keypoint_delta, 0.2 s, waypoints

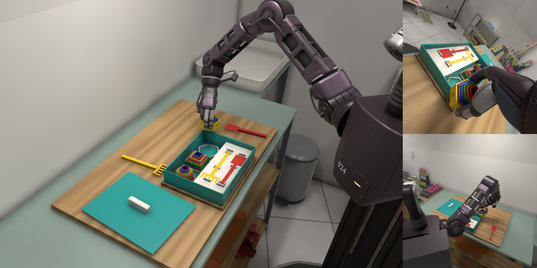R 60 654 997, 0 100 0, -17 0 -98, 56, tips 13 4 105, 20 72 105, 5 73 105, -8 35 48, -18 34 43. Base. Camera 773, 3 58 81, 100 -5 0

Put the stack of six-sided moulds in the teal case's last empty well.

R501500478478499486520499513t501512500i499493500m500494499r500501499l500501499 B500500500
